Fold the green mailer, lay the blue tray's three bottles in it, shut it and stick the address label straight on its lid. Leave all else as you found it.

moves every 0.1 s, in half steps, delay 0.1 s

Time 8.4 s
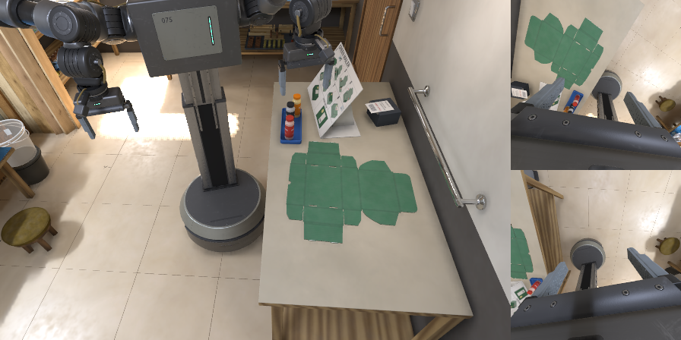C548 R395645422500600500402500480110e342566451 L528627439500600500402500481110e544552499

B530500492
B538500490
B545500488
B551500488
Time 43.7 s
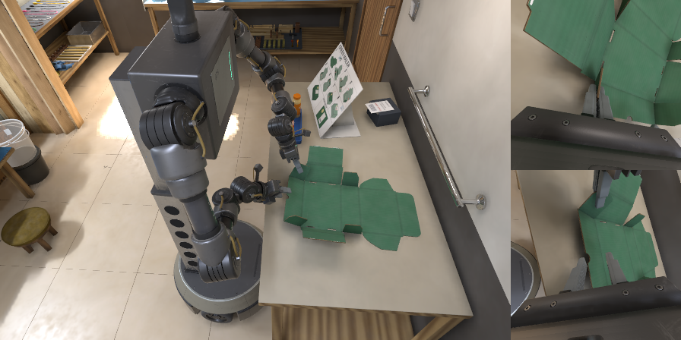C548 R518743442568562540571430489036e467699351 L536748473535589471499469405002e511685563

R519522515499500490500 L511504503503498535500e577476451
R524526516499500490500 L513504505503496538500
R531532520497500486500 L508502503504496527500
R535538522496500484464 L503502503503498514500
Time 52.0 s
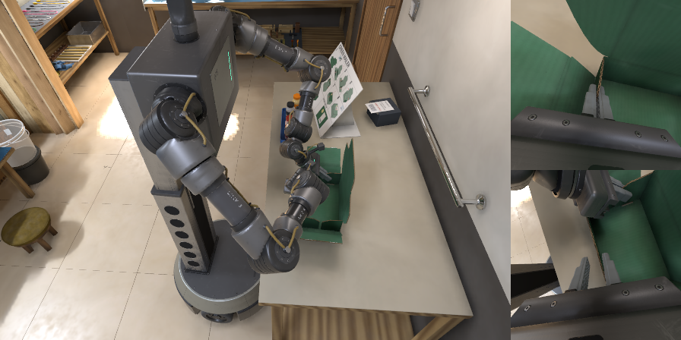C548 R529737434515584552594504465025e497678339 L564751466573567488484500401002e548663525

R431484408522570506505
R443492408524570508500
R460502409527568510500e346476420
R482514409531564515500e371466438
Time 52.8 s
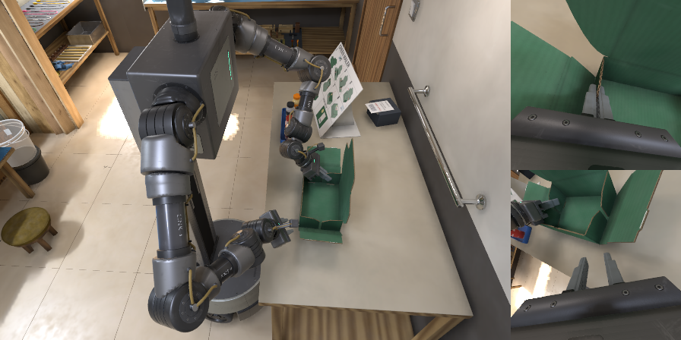C548 R518739398549569553530543415030e449671312 L564751466573567488484500401002e548663525

R540530412535560516500
R572524428529548513500
R607516450522536509500
R632508468517526506500
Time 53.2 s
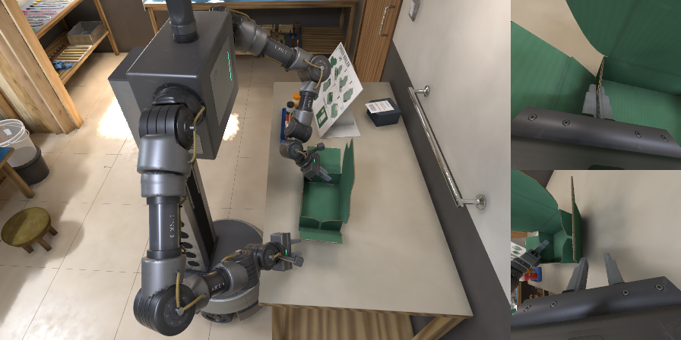C548 R531744383560563548498562422030e447671313 L564751466573567488484500401002e548663525

R633506477513520507500
R596488502508512506500
R550466532503506503510
R519454554e525502506
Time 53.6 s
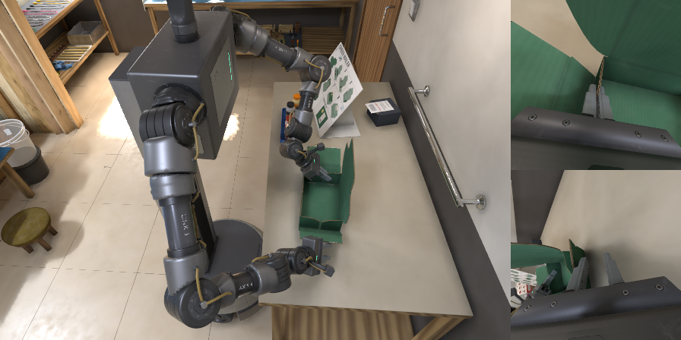C548 R551742383563562547488567427030e459676317 L564751466573567488484500401002e548663525

R511452561500500500530
R513462565
R514474570497500500500
R515486571494500500500
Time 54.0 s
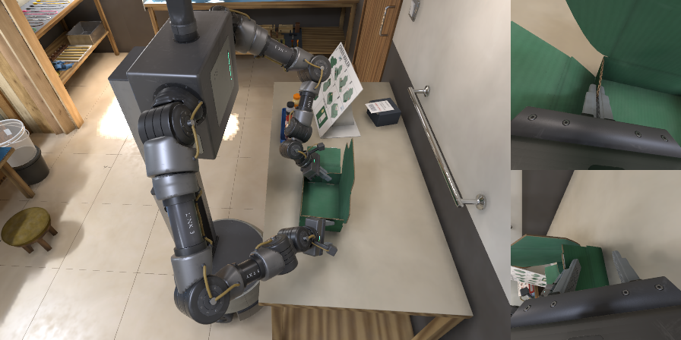C548 R553734396563563546488567426060e464678321 L564751466573567488484500401002e548663525

R515498574491500503508
R513516571482500504500
R513528565472500505487
R510538554462498506500e554532565
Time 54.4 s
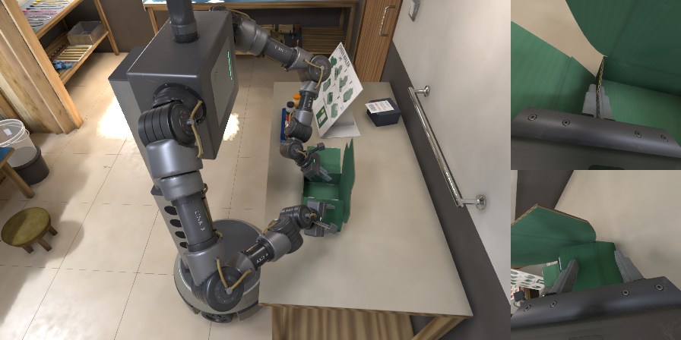C548 R555736409562569538486557419067e472686331 L564751466573567488484500401002e548663525

R508542540455498507500e557526565
R505544526450500509500e555522563
R503542511449500510491e551518562 L503512503500500503500
R501538501449500510500e548510556
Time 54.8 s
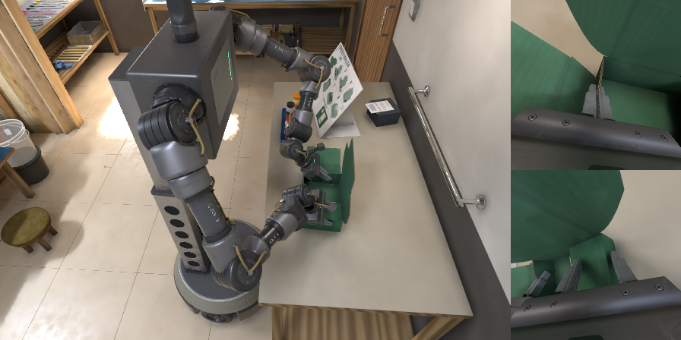C548 R556743414558580514484528405047e482690343 L564751466573567488484500401002e548663525

R500542500452498510492e548506556
R501554499463500508500e544498543
R501568501479500507500e540494531
R503558500490498504500e525494518
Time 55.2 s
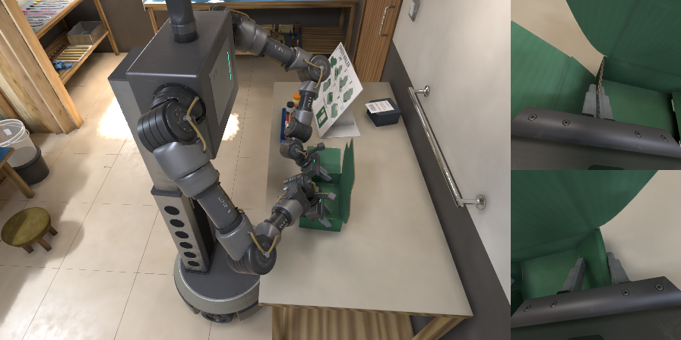C548 R556751414555583492483502402040e491689352 L564751466573567488484500401002e548663525

R503534500497498503476e510500507
R500512494e497500497
R499504490
R499506487
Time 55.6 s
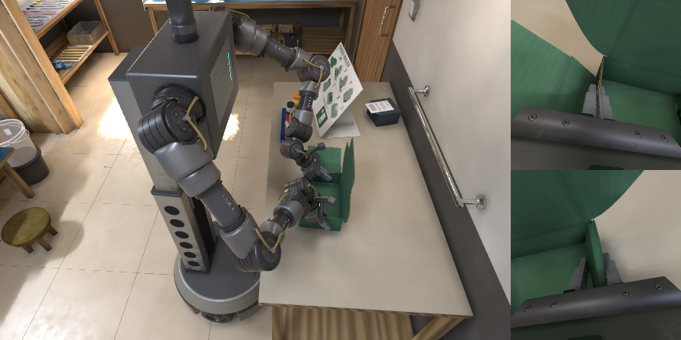C548 R556755413554584492484501401025e492689352 L565751466573567489485500401002e548663526

R498510483499500501490
R499510484497500503490
R497510486496500501490
R499512487496500501490
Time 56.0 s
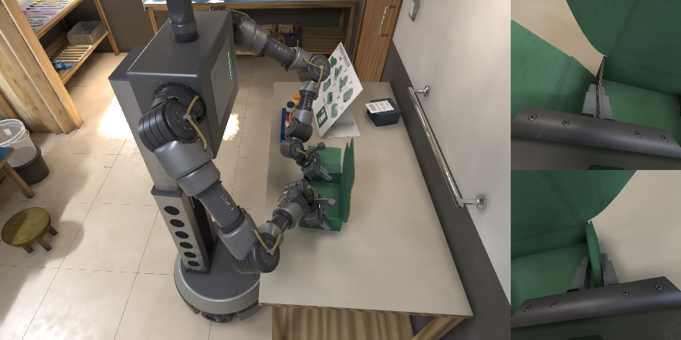C548 R556755412555584493484502401019e491688350 L565751466573567489485500401002e548663526

R499512490494500503491
R500512492494500503491
hold
hold
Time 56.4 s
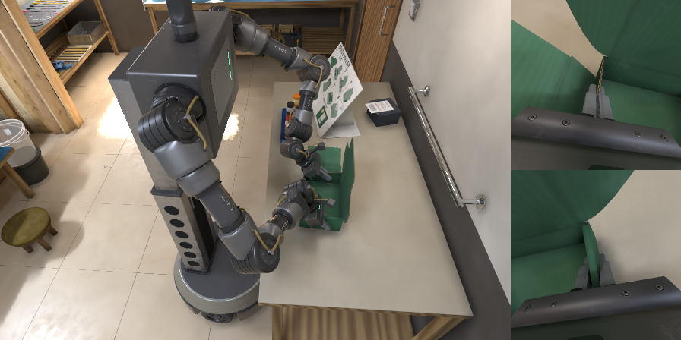C548 R556755412555583492484501401012e492688350 L565751466573567489485500401002e548663526

hold
R500512494499500501496
hold
hold
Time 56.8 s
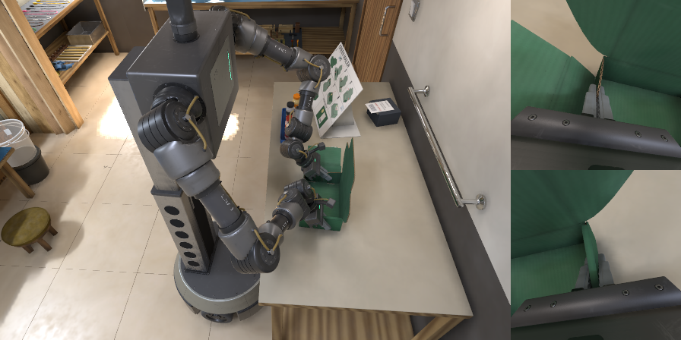C548 R555755411554583491484500401010e492688350 L565751466573567489485500401002e548663526

R502516496
R502520496
R500526497
R500528497
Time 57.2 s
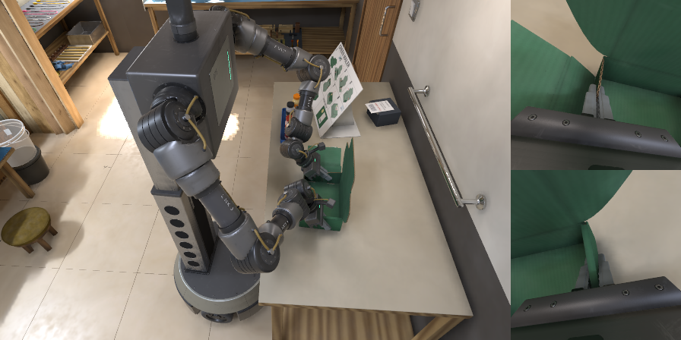C548 R555755411555583491483500401011e492688350 L565751466573567489485500401002e548663526

R500530497
R502532496
R502532496
R502532496499500501503
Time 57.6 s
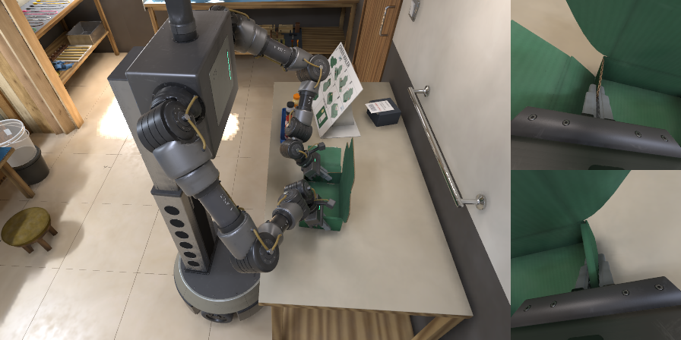C548 R555756411554584491483500401011e491689351 L565751466573567489485500401002e548663526

R502534496
R502536496
R502538496
R504538496
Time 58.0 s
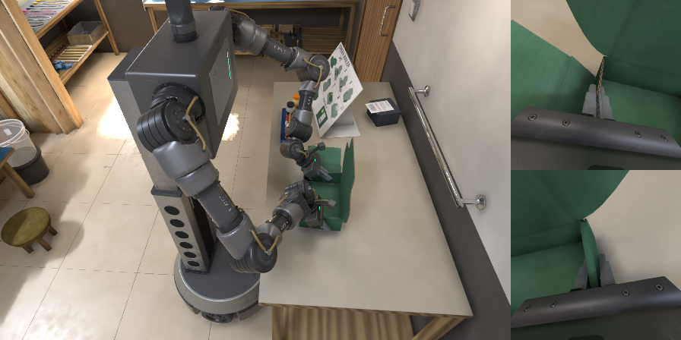C548 R555756411552585492484501401014e490690351 L565751466573567489485500401002e548663526

hold
R506504497500500500500 L506504497500500500500
R506504497500500500500
hold
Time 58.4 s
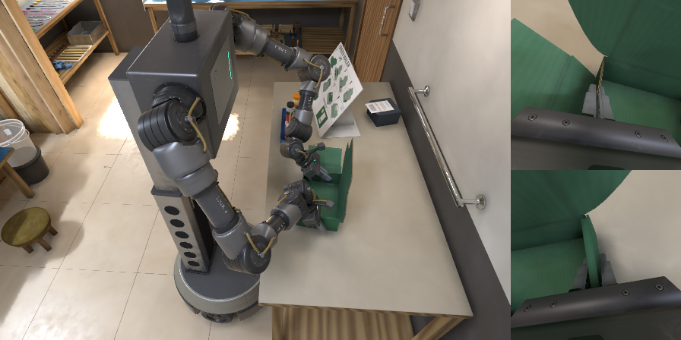C548 R546757416542591492485499401020e480697358 L565751466573568489485501401003e548663526

R581498464502502476497
hold
R680498396515524444497
R642500420510506452497
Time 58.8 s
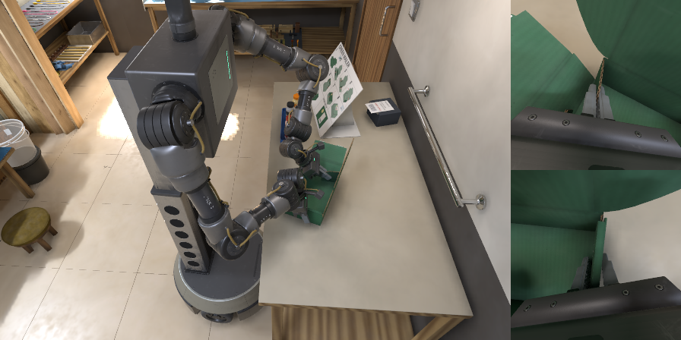C548 R544757420539592491486496401025e478700364 L566751468574567491486501401003e547663526

R592498428506504469497
R517506481502500490489
R515502483497502489500
R530498477499504484500
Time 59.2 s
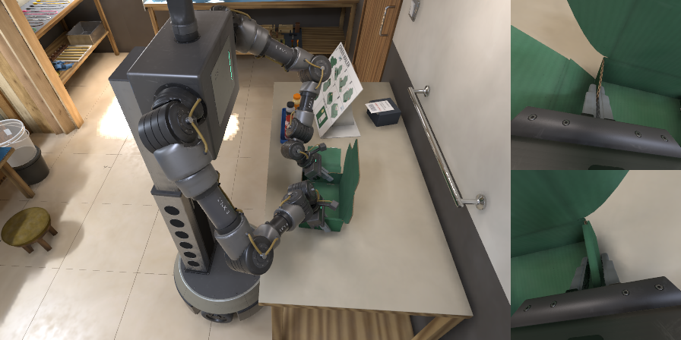C548 R556756412551586494484502401019e488691352 L566751466573567489485500401002e548663525

R543498461500508480500e540460464
R548496454500510480500e540460467
R546496450500510480500
R549496450499510482500
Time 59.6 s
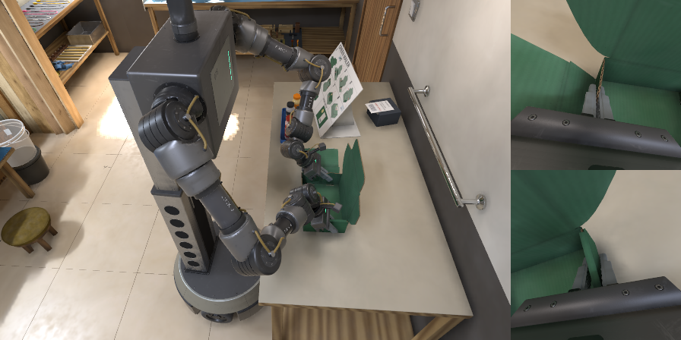C548 R563754407559581495481507402018e493685347 L565751464573567487483499401003e549662524

R548496449498512480506
R546494447498514480500
R547492442498516477500
R548490437498518477500
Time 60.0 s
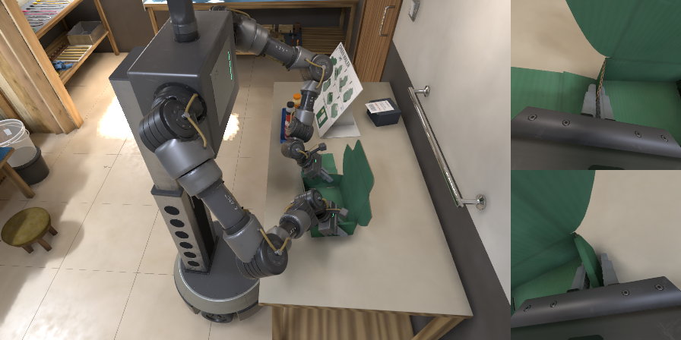C548 R570752403566575496481512402021e496682344 L566751463573566485482497402005e550660523

R539492443495518480490
R529498453493518484492 L495514524507492504500
hold
hold
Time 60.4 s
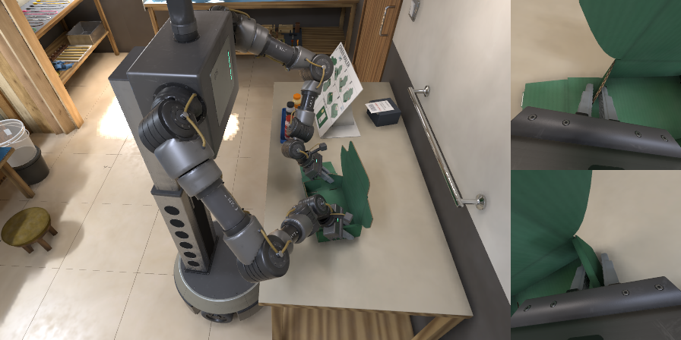C548 R574751400568573498482514403022e497680342 L566750463573567485482498402013e550660523

hold
hold
hold
R511502471489520497490
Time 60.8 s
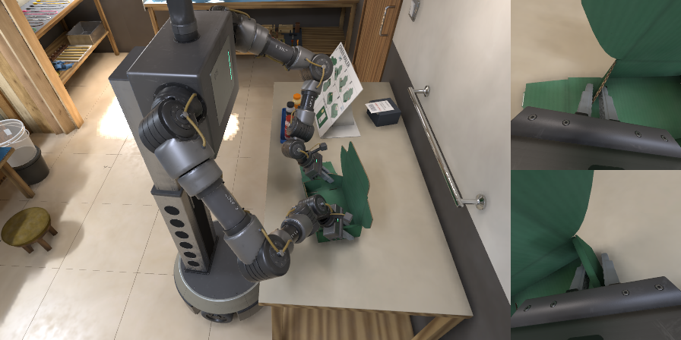C548 R574751400569573497482514403022e497680342 L566750463573567485482498402013e549660523

R506502475486522505500
R502502479484522510500
R498504483483520511500e505516531
R490504487483518514500e505516534 L495504518
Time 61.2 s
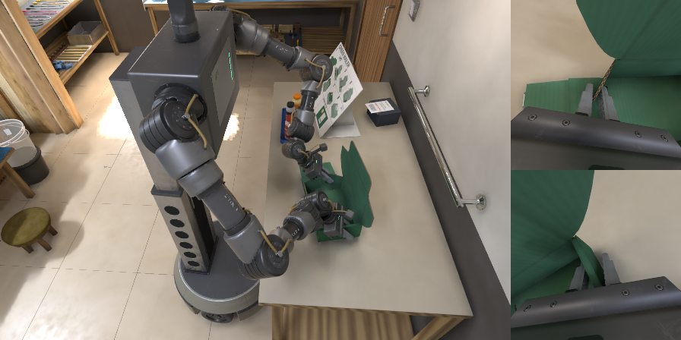C548 R573751401564577492478508403024e496683345 L566752464572568486482498402012e549662525

R485506490484516515500 L498502516504494499512
R478510494486514514500
R476512498487512512500
R474510514491506511492
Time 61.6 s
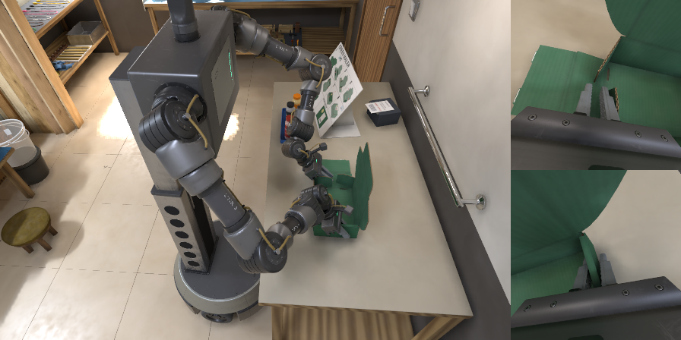C548 R569752401557580483473499404014e495686350 L565752466572568488483500401023e548662526

R471508522494504511500
R470508523494502511500 L501502499
R470508521494502511500
R471510519494502511500
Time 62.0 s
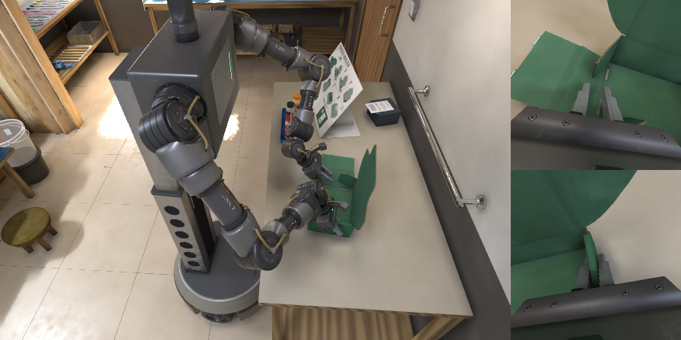C548 R564753405552583481473495404011e492690354 L566752466572568488484500401023e548662526

R471510522494502511500
R471510519493502513500
R473510518493500513500
R480508514
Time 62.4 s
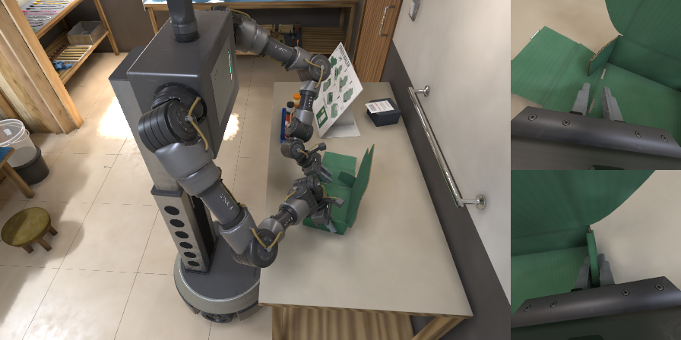C548 R559754409547586479473492404012e489693359 L565752466572568488484500401024e548663526

R489508505496500507504
hold
hold
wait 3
L497474503
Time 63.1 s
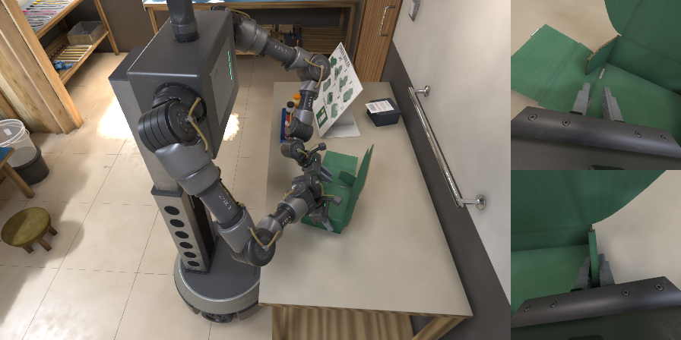C548 R558754409546586479473491404012e489694359 L565752466572568488484500401024e548663526

L493448507
L490430510
L488434511
L493456507
